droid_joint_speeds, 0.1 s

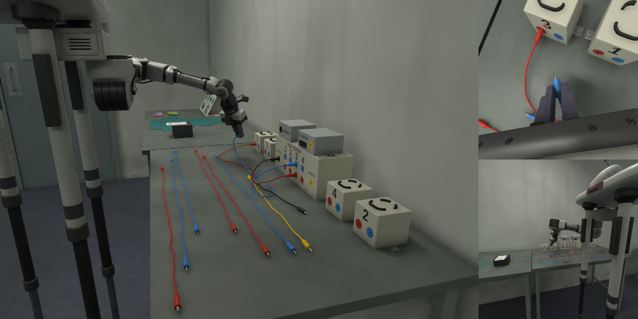R joints -85 102 101 112 -72 -65 -69, 714 290 929, 35 25 -90, 58 -82 -1, 11. Torso joints 670. Base. Camera 349 -1072 1239, 25 93 -29, 97 -26 -1

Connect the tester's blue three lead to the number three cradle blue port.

[-0.15, -0.11, 0.01, -0.42, -0.41, 0.47, 1.65, 1.00, -0.010, 0.000, 0.000, 0.00]
